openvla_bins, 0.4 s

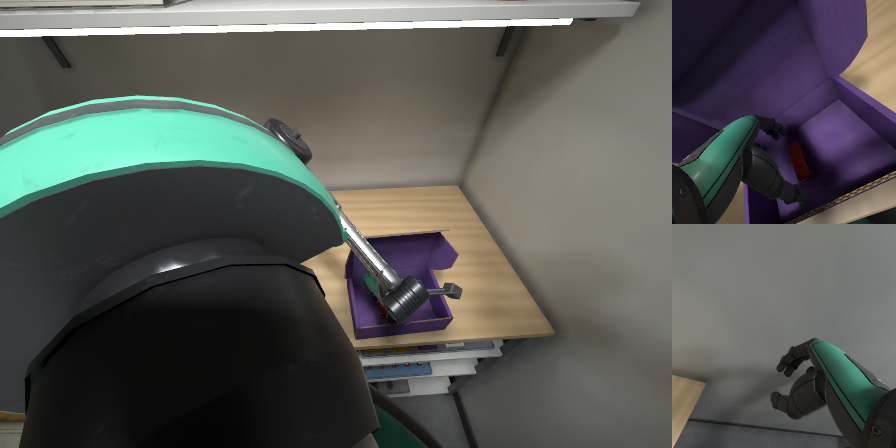R 384 22 215, 22 67 70, 96 -2 -28, 31, tips 15 24 124, 24 70 126, 6 70 125, -10 40 66, -21 39 59. L 122 187 637, 1 70 71, 11 71 -70, 86, tips 15 4 125, 24 -97 125, 6 -98 125, -10 -40 65, -22 -39 58. Base. Head 60 45. Camera 647, -1 -70 -71

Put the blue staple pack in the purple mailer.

128 128 128 128 128 128 82 128 128 128 128 128 128 128 128 128 128 128 128 128 128 128 138 111 84 128 130 131 228 128 128 128 128 128 128 128 128 128 128 128 129 129 128 130 128 128 128 128 128
